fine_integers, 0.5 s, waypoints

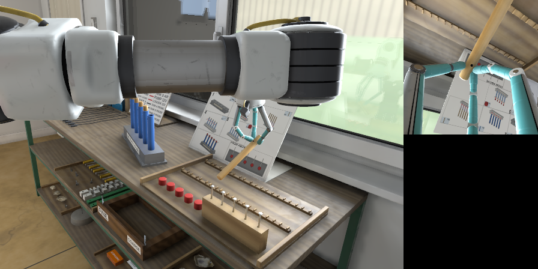R 616 -539 188, 38 -16 -91, 60 79 11, 11, tips 0 -17 198, 4 8 196, -3 8 196. Base. Camera -264 -519 509, 93 16 -34, 18 -98 4
61562,-53907,18824,8973,25676,-382,1073,0,-1700,19765,434,824,19561,-315,840,19562,0,0,0

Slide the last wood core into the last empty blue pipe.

69539,-36049,28900,8080,21957,-2372,2591,0,1108,18701,-2005,-1111,18117,2072,-1219,18135,2,-14,-2
